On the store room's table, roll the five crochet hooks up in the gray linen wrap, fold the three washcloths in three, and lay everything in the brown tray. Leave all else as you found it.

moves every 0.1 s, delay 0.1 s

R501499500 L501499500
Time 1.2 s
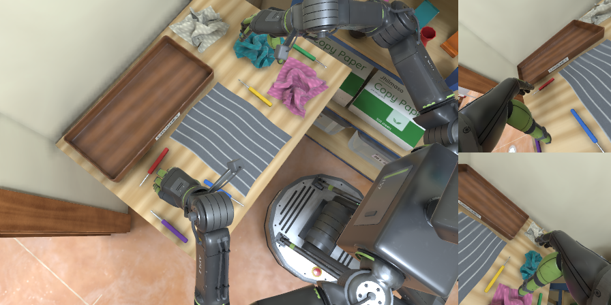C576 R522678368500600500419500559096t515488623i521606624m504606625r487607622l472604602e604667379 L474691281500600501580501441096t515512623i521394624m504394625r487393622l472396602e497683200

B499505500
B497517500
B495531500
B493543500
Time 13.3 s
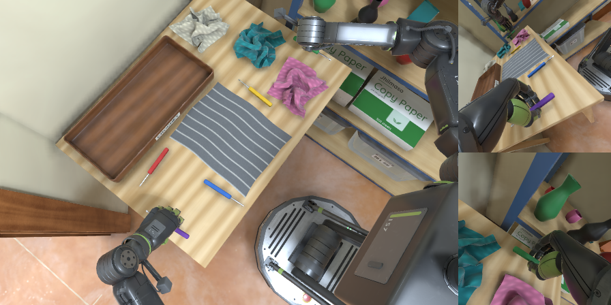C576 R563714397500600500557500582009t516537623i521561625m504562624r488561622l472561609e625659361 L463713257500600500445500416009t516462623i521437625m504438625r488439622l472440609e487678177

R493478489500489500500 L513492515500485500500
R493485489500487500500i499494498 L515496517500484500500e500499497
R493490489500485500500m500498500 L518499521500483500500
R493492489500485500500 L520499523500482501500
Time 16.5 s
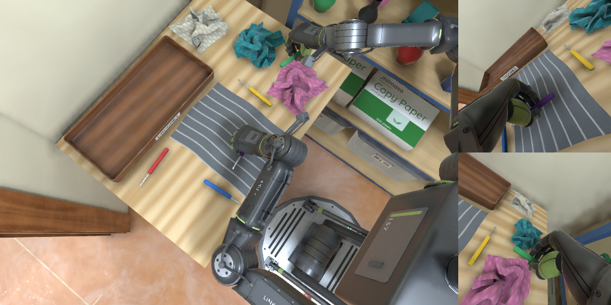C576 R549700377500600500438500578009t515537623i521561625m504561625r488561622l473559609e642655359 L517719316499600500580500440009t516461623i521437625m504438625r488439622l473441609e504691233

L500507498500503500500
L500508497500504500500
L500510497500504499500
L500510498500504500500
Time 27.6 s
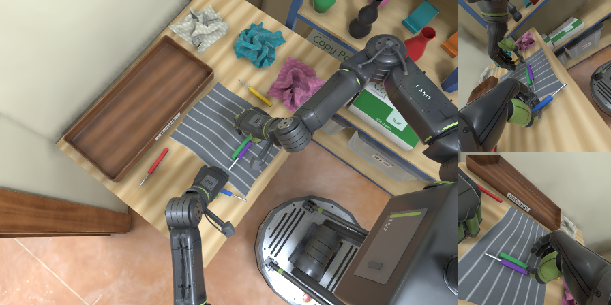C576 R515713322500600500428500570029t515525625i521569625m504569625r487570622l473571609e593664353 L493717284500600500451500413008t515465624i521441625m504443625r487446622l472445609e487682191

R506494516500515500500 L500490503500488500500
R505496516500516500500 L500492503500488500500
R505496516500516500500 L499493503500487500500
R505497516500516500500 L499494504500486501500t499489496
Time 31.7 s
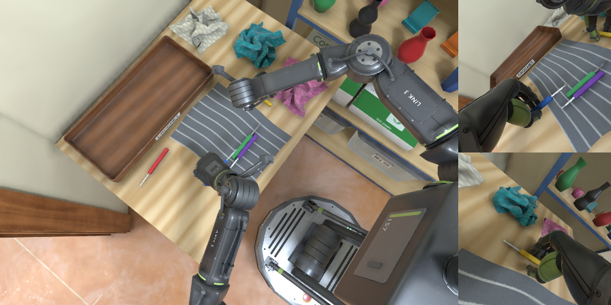C576 R524728359500600500565500576023t515528624i521565625m504566625r487567622l473569609e578654346 L492713295500600500567500425009t514466624i521442625m504443625r487445622l472445609e489685204

hold
Rt500504500i500496500m500495500r500495500l500495500
hold
Ri500495500m500495500r500495500l500495500
Rt500503500i500495500m500495500r500495500l500495500
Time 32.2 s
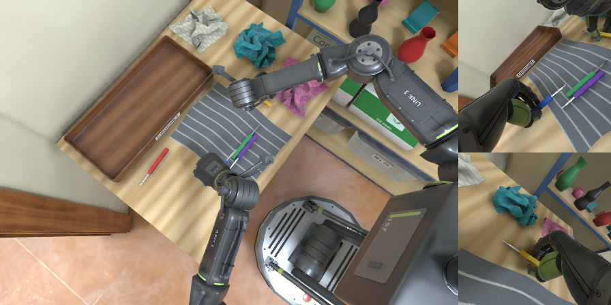C576 R524728359500600500566500576015t515531624i521562625m504561625r487562622l472564609e579654346 L492713295500600500567500425009t514466624i521442625m504443625r487445622l472445609e489685204

Rt500503500i500495500m500495500r500495500l500495500
Rt500503500i500495500m500495500r500495500l500495500
Rt500499500i500494500m500499500r500495500l500494500
R500500499t500502499i500498499m500499499r500495500l500495500
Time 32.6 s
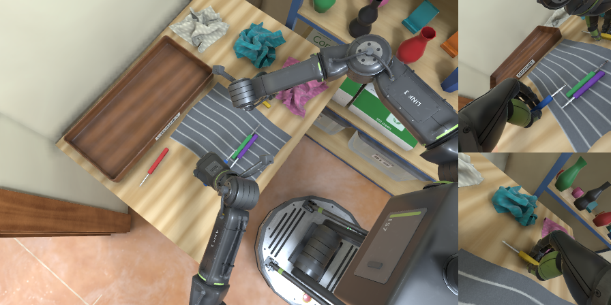C576 R524728359500600500566500576010t515532624i521558626m504557626r487557622l472559609e579654346 L492713295500600500567500425009t514466624i521442625m504443625r487445622l472445609e489685204

Rt500507498i500497498m500499499
Rt501512497i499496498m500497499r500498499
Rt501513497i499495498m500497499r501498499
hold
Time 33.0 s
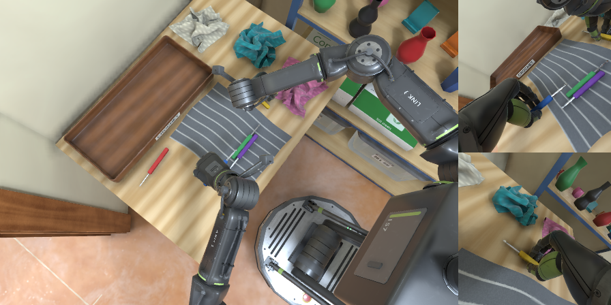C576 R524728359500600500565500576008t516533624i521557625m504556625r487554622l472554609e578654346 L492713295500600500567500425009t514466624i521442625m504443625r487445622l472445609e489685204

Ri500494498m500497499l500499500
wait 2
R501493500
R501487500
R501481499
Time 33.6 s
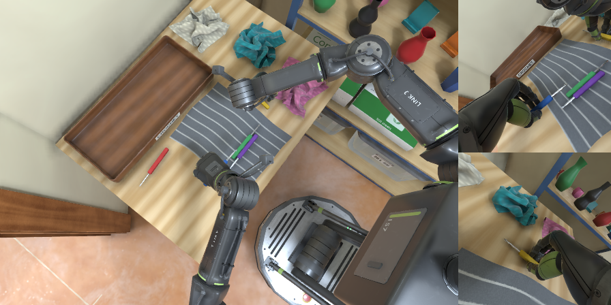C576 R524727359500600500565500576008t516534624i521558625m504556625r488554622l472554609e579653346 L492713295500600500567500425009t514466624i521442625m504443625r487445622l472445609e489685204

R501479499500499500500
R501478501500497500500
R502480504500494500500
R502483506500491500500
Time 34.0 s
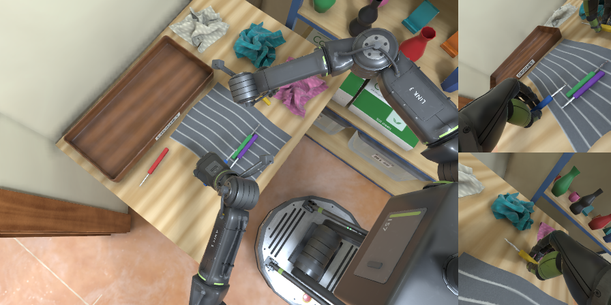C576 R524719359500600500564500577008t516534624i521558625m504556625r488554622l472554609e580649347 L492713295500600500567500425009t514466624i521442625m504443625r487445622l472445609e489685204

R502487506500488500500t499511497m500497498
R503489507500487500500
R503491507500487500500
R503492506500487500500
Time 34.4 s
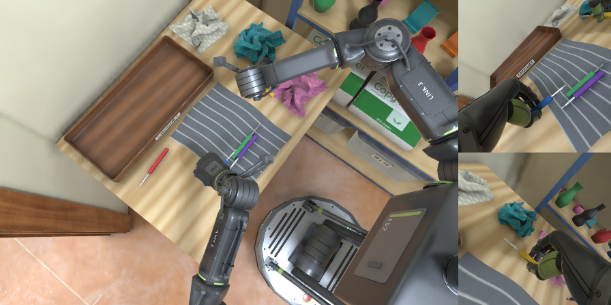C576 R524713362500600500551500586008t516534624i521558625m504556625r488554622l472554609e585645350 L492713295500600500567500425009t514466624i521442625m504443625r487445622l472445609e489685204

R502493505500486500500
R502493505501486500500
R503494504501486501500
R503496503500485500500
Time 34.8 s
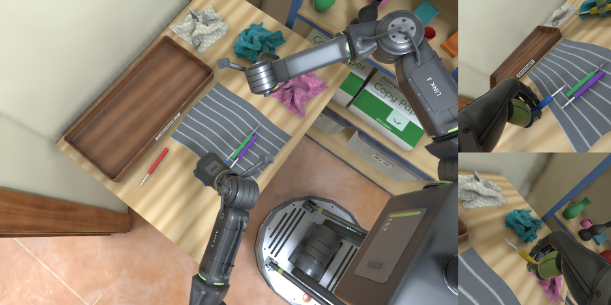C576 R525711365500600500532500595008t516534624i521558625m504556625r488554622l472554609e590642352 L492713295500600500567500425009t514466624i521442625m504443625r487445622l472445609e489685204

R503496503500485500500 L501499500
R503496502500485500500 L502499503
R503496502500485500500 L504499507
R502497502500486500500 L507499509500499500500
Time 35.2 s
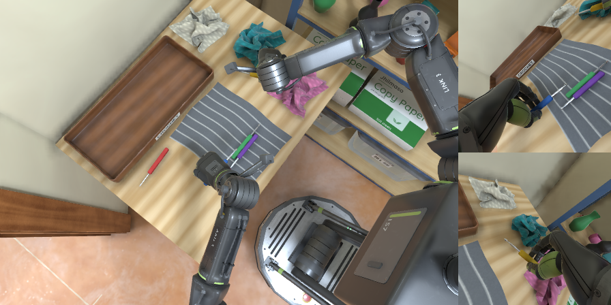C576 R526709367500600500507500600008t516534624i521558625m504556625r488554622l472554609e598640355 L493713296500600500567500425009t514466624i521442625m504443625r487445622l472445609e489685206

R502497502500486501500 L508500511
R502497501500486501500 L508501513500499500500
R502497501500486500500 L509501515500498500500
R502497500500486500500 L510502516
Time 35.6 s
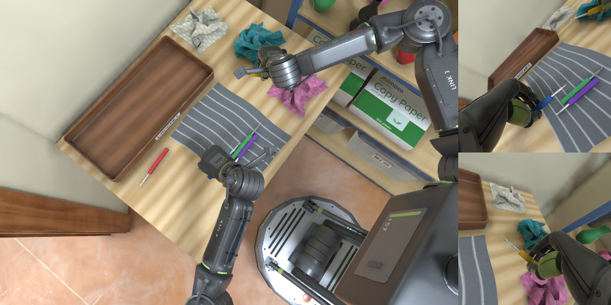C576 R527709368500600500489500599008t516534624i521558625m504556625r488554622l472554609e603640357 L496713300500600500567500426009t514466624i521442625m504443625r487445622l472445609e490686210

R502498501500487500500 L511502516500499501500
R502498500500487500500 L511503516500498501500
R501498500500488500500 L511503516
R501498500500489501500 L511504516501499500500
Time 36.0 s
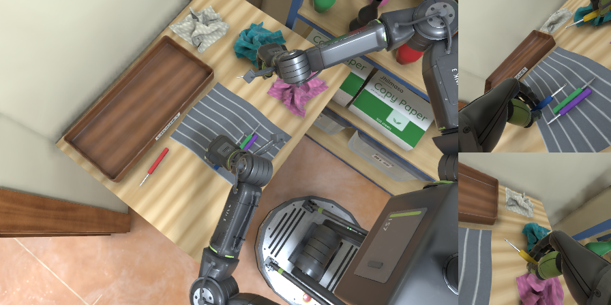C576 R527708368500600500469500595008t516534624i521558625m504556625r488554622l472554609e609640358 L500715308500600500569500428009t514466624i521442625m504443625r487445622l472445609e494686219

R501498499500490501500t498511496r500499500 L511504515501499500500
R501498499501491500500 L510506514500498500500
R500498499501492500500 L509507512
R500498499500493500500 L508508510
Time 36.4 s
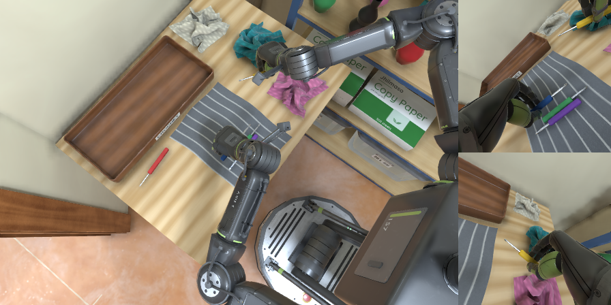C576 R528708369500600500455500589008t515534624i521558625m504556625r488555622l472554609e613640359 L504717315500600500571500430009t514466624i521442625m504443625r487445622l472445609e497687226

R500498498500494500500e503497500 L507507509501499500500e506500509
R500498498500496500500 L506506508
L505504506
hold
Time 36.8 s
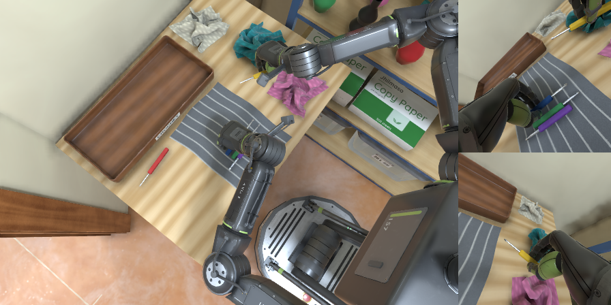C576 R527708369500600500447500585008t515534624i521558625m504556625r488555622l472554609e615639359 L508721320500600500572500431009t514466624i521442625m504443625r487445622l472445609e501688231

Rr500497499
L500499498
hold
hold
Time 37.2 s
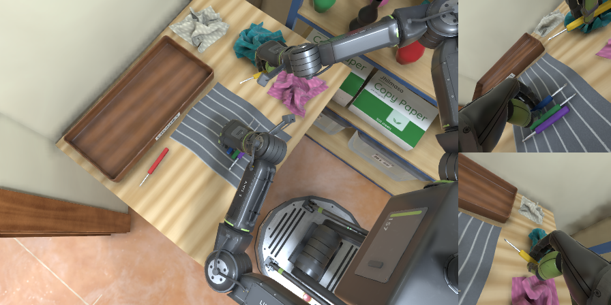C576 R528708369500600500447500585008t515534624i521558625m504556625r487554622l472554609e615639359 L508721320500600500572500430009t514466624i521442625m504443625r487445622l472445609e501688231

hold
R500499498
hold
hold
R500498498
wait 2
L501500499
L501502499
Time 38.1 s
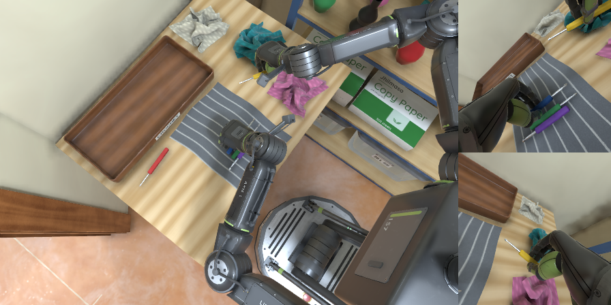C576 R527708369500600500447500585008t515534624i521558625m504556625r487554622l472554609e615639359 L508721320500600500572500430009t514466624i521442625m504443625r487445622l472445609e501688231

L501504498
L500504498500501500500
L500503498
L501503498
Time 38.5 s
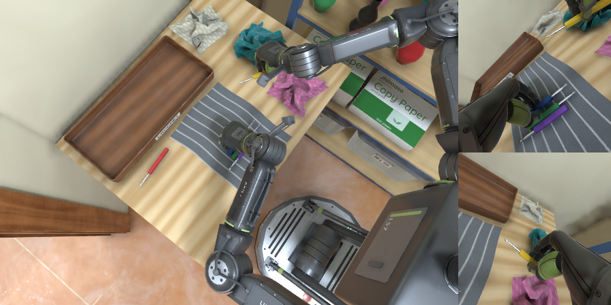C576 R527708369500600500447500585008t515534624i521558625m504556625r487554622l472554609e615639359 L508723320500600500571500430009t514466624i521442625m504443625r487445622l472445609e501689230

hold
hold
hold
Lt500495499i500503499m500501499r500501500
Lt500501500i500501500m500501500r500501500
